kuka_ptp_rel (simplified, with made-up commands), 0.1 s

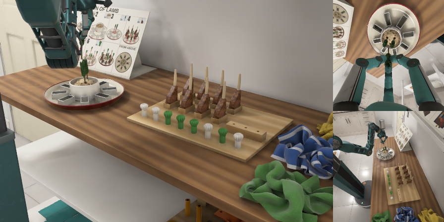R joints -43 37 119 -18 -110 -155, 436 312 1108, 6 20 -98, -99 -15 -9, 10, tips 0 -14 152, 11 6 152, -11 7 152. Torso joints 723. Base. Camera -402 -833 1415, 68 61 -40, 66 -75 -1

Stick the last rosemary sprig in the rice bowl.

PTP_REL {A1 -1.90, A2 0.06, A3 -3.96, A4 -1.32, A5 1.89, A6 -0.66}
GRIP(0.0)
